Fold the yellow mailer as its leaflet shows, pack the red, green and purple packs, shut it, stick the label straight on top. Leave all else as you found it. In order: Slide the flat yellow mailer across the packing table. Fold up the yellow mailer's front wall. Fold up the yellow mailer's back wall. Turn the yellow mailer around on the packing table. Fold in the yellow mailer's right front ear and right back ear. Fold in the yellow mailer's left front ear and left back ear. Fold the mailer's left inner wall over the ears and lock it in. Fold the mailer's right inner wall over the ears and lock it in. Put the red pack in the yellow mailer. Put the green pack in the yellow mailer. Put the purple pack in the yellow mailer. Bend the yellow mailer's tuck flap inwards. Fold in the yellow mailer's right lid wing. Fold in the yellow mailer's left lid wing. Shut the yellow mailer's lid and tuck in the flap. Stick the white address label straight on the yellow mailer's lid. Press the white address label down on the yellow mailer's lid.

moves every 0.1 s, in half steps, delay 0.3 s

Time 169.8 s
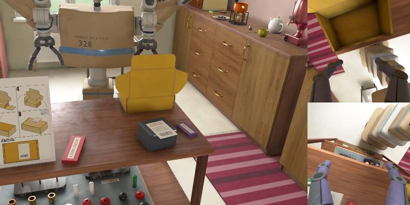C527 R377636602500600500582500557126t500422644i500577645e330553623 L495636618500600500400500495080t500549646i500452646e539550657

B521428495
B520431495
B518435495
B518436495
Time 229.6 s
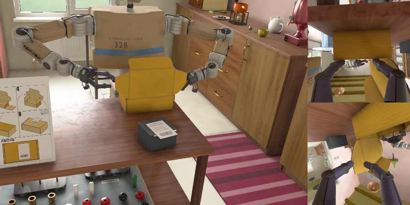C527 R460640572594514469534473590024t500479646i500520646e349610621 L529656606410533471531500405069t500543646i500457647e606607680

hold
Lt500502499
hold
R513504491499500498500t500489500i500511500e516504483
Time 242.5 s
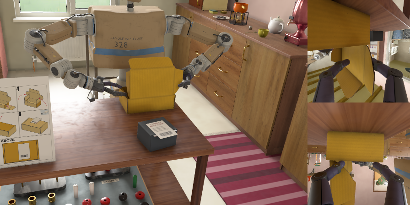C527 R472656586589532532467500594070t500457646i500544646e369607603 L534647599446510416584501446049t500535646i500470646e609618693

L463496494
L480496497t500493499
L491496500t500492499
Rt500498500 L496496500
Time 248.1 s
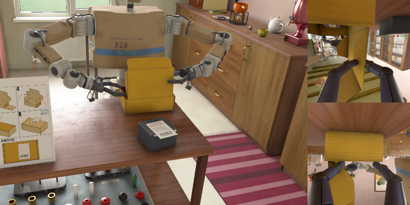C527 R471656586590532531468499595070t500456646i500543647e369608604 L526638584419509443558501418004t500513644i500492644e603613675

hold
L498498501
Ri500497501 Li500509497
hold
Lt500496499i500504499
Lt500501500i500499500
Lt500502500i500497500
Lt500504500i500495500
Lt500507500i500489501
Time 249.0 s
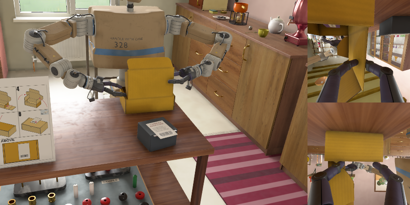C527 R472656586590532531468499595070t500456646i500543647e369608604 L526638584418509443558501418004t500513645i500492644e603613675

Lt500508500i500486502
Lt500508501i500486503
Lt500504501i500489503
Rt500499500 L507500505500496500500t500500501i500497501
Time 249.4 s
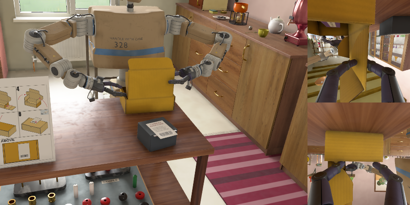C527 R472656586590532531468499595070t500456646i500543647e369608603 L526638584418509443557501418012t500518645i500489644e603613675

L518502513500490500500t500494499i500509498
L541502522500486500500t500494498i500512497
L563500531500486500500t500494498
Ri500498500 L574500534500488500500t500494498i500507498
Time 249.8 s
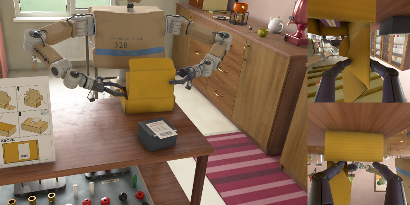C527 R472656586590532531468499595070t500456646i500543647e369608603 L526638584419509442558501419036t500526646i500473647e603613675

L568498532500490500500t500495499i500506499
L547492521506492504500t500505502i500493503
Rt500500501 L520486508514496509500i500491503
L504472498525500514500
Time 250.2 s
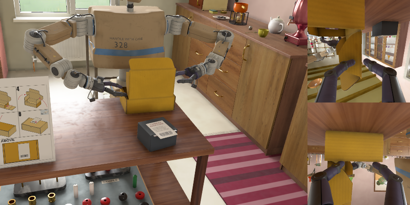C527 R472656587590532531467499594070t500456646i500542647e369608603 L537638589425509435566501424017t500518644i500484644e608612686

L497458495540504520500
Ri500498501 L496446493551510525500
L497438490558514531500e493458465
L494434488562516533500
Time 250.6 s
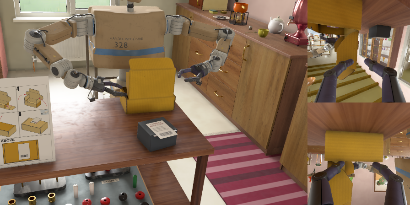C527 R472656587590532531467499595070t500456646i500543646e369608603 L544637591427511433568509427026t500522646i500479647e610610691

Rt500501500 L491434487565516534500
L493446490550514526500
L495472496524506512500
hold
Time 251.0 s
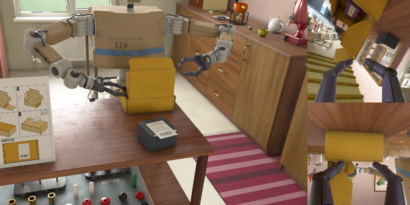C527 R472656587590532531468499595070t500456647i500543646e369608603 L543624590418520446555552435029t500523646i500477647e609602686

L499498503500500500500
hold
L498500501t500501500i500499500
R496516505496502505500t500500499 L481500494497502499500t500513500i500487500
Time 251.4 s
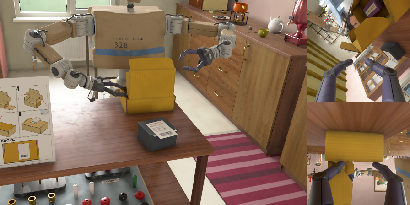C527 R472656586590532531467499595070t500457646i500543646e369608603 L542618588413521456544572447029t500523646i500477647e607600680

R493500504496506505500 L455498483496506497500t500513500i500487500
R493494504497508504500i500498501 L439498477494508496500
R493496504 L438496480
R497504504498504501500i500499500 L443498486497502499500
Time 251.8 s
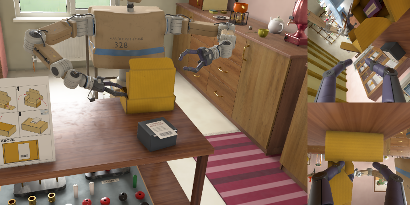C527 R472656586590532531467499595070t500456646i500543646e369608603 L542618588413521456544572446031t500524646i500477647e606600680

R503516505i500501499 L450496490
R505522506i500502499 L455502492503500501500
R505524504t500501501 L461508493509498504500
Ri500502501 L469516505510498506500
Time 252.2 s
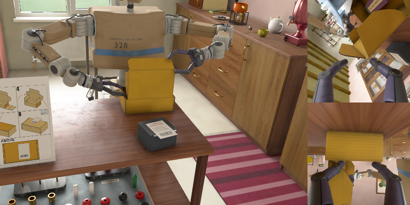C527 R471655586590534527471500596069t500456645i500541647e366607605 L529618584411521459543570442055t500536646i500465647e602600672

R502524504 L478520518506498504500
L485516528494502496500
Ri500502502 L488510533479506490500e510496515
L491508534470508486500
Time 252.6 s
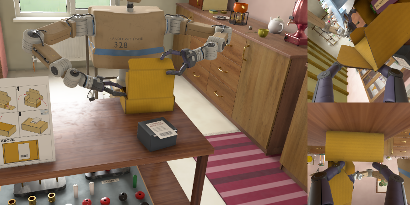C527 R472656587591532527471500596069t500457646i500542645e367608605 L521619582411521460542572445055t500536646i500464647e600602668

Rt500499501 L491510534468508485500
Rt500499500 L491514531468508485500
Rt500498500 L491518531469508487500
Rt500497500 L489524531468508485500i500499500
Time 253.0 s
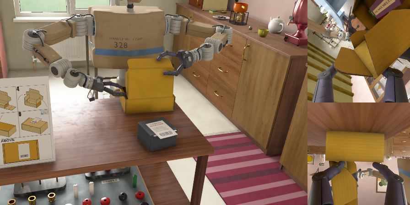C527 R472656586591532527471500596069t500457646i500543646e367608604 L518622588411521460544564437055t500536646i500464647e602602671

L491526530468508485500t500501500
Rt500497500 L491528527469508484500
Rt500496500 L493528526469508484500
L494530523468508485500
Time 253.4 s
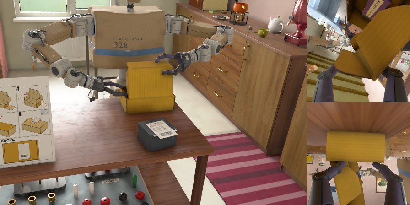C527 R472656587591532528471500596069t500458646i500544647e368608604 L517625594411521459545546424055t500536646i500464647e604603675

Rt500496500i500501501 L496532522468508485500
Rt500496500i500501501 L496538518470508486500
Rt500496500 L497542511470508486500i500501499
Rt500496500 L498548505471508488500e496512493
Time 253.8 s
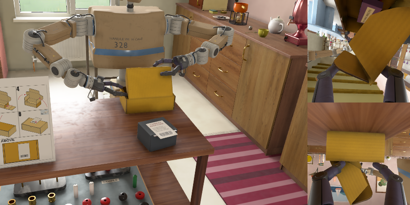C527 R472656587591532528471500596069t500458646i500543647e368608604 L515631599411521459545522413057t500537646i500463647e605605678

L501550502473506487500i500503499e493516490
Rt500496500i500502500 L503544501478504489500e495516494
L502532504482504491500t500498500
L499528507485502492500t500492499i500513499
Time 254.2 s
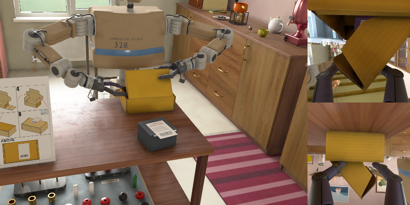C527 R472656587591532528471500596069t500457646i500542647e368608604 L514640602411520460540496408058t500537646i500462647e605608678

Ri500503500 L499528507487502493500t500486497i500522496
Ri500504500 L499522507493502495500t500485497i500525495
Lt500488498i500519496
Rt500497501 Lt500492499i500511498
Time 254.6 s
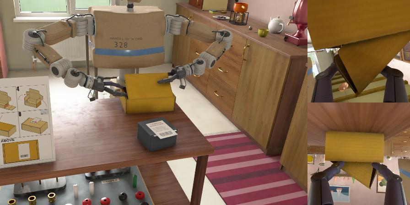C527 R472656587591532526472500596069t500456646i500542647e367608604 L514647603411520460537480409058t500536646i500461646e604611677

Rt500497501 Lt500495499i500504499
Lt500497500i500501500
Ri500504501 L501506502t500498500i500501500
Lt500498500i500502499
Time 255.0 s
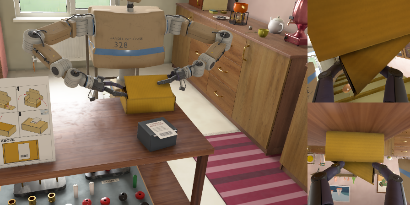C527 R473656587591532526472500596069t500456646i500542646e367608604 L513649604411520459535475410050t500534646i500467646e604612677

Ri500505500 Lt500498500
R498498501500500500500t500497500i500505500 Lt500497500i500506499
Lt500496499i500508499
Rt500498500
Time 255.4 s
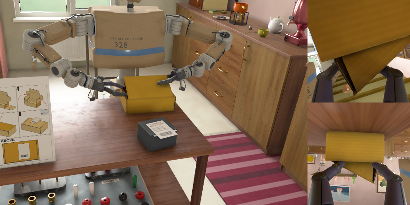C527 R472656587591532526473500596069t500456646i500542647e367608605 L514649604411520460535475410057t500536646i500462647e604612677

Ri500502500
Ri500501500 Lt500496500
R499496503500500500500
Ri500501500
